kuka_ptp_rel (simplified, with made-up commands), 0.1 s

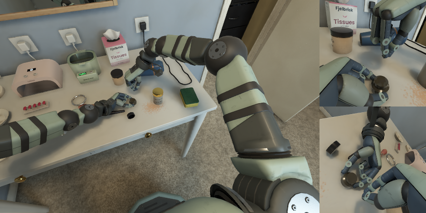R joints 113 16 37 60 5 -55 -89, 604 -92 59, -1 0 -100, 7 100 0, 0, tips 12 35 104, 14 43 105, 6 37 61, -8 34 54. L joints 94 25 56 88 -4 5 -12, 573 -59 12, -13 -83 -55, -99 13 4, 15, tips 13 -21 104, 13 -61 105, 5 -38 52, -9 -36 47. Torso joints 576. Camera 125 -27 542, 57 -22 -80, -36 -93 0

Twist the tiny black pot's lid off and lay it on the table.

R: GRIP(15.8)
R: SET_thumb({thumb_x 0.0, thumb_y -12.1, thumb_z 0.9})
R: SET_index({index_x -0.7, index_y 10.7, index_z 0.9})
R: SET_ring({ring_x 0.0, ring_y 0.1, ring_z 1.6})
L: GRIP(16.1)
L: SET_thumb({thumb_x 0.0, thumb_y 2.1, thumb_z 0.5})
L: SET_index({index_x 0.0, index_y -2.0, index_z 0.5})
